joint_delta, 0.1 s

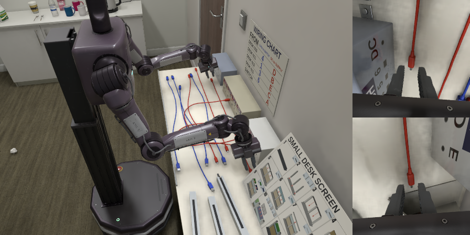R joints 19 13 -9 83 27 -87 72, 584 -340 795, 23 -26 -94, 97 -1 24, 23. L joints 20 19 4 79 -29 -82 112, 592 395 797, 26 26 -93, -96 2 -26, 23. Torso joints 716. Base. Camera 210 -1009 1699, 8 75 -65, 99 -14 -4

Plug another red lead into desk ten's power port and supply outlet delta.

R503487506470496528499500 L504510478473517528502500 B500500500
